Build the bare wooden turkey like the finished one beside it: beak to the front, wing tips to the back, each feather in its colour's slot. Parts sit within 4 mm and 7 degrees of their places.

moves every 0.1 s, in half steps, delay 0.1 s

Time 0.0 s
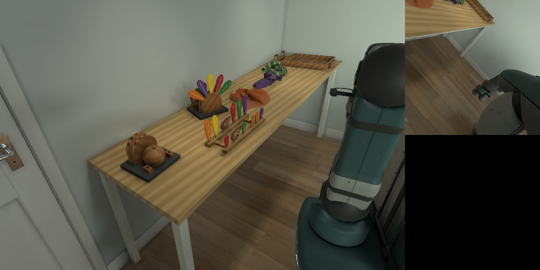C531 R628613444499600500551500586096t515488623i521606624m504606625e574535344

hold
R500496500
R500488500e500488500
R500476500e500474500
R500466500e502462501
R500458500e500458500
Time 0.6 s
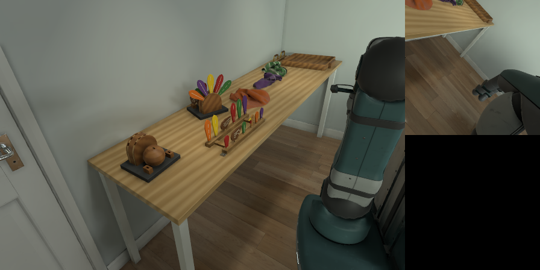C531 R628608444499600500551500586096t515488623i521606624m504606625e574530344

R500448500e499458497
R500448500e499458497
R500454500e500458500
R500456500e500458500
R500460500e500458500
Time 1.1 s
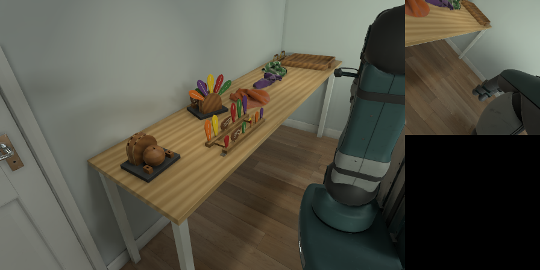C531 R628595444499600500551500586096t515488623i521606624m504606625e574519344

R500458500e500458500
R500458500e500458500
R500458500e500458500
R500458500e500458500
R500458500e500458500
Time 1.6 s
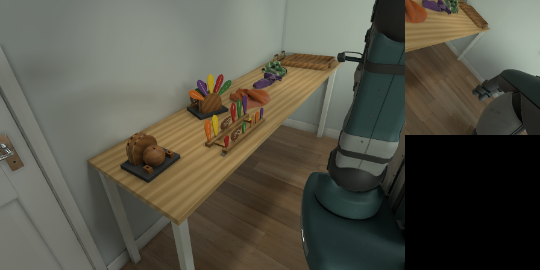C531 R628583444499600500551500586096t515488623i521606624m504606625e574507344

R500460500e500458500
R500460500e500458500
R500460500e502458501
R500458500e500458500
R500458500e500458500
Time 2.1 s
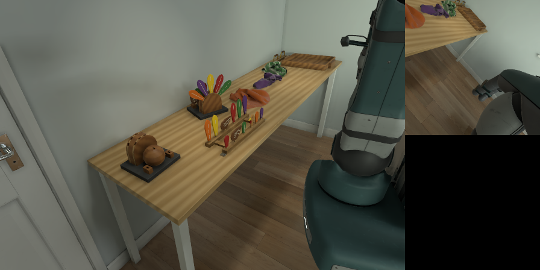C531 R628572444499600500551500586096t515488623i521606624m504606625e574496344

R500464500e501458503
R499476502e503460504
R499488502e503476504
R500496500
hold
